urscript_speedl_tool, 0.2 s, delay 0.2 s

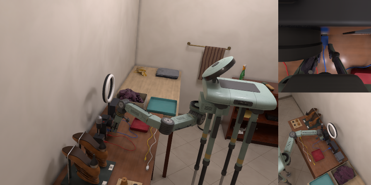R -112 1061 1578, -26 96 4, 18 1 98, 20. Base. Camera 1921, 3 42 91, 100 -8 0

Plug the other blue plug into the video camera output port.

speedl(in_tool([0.020, 0.000, 0.007, -0.03, 0.06, -0.01]), a=5)
rq_move(255)
set_base([0.000, 0.000, 0.00])
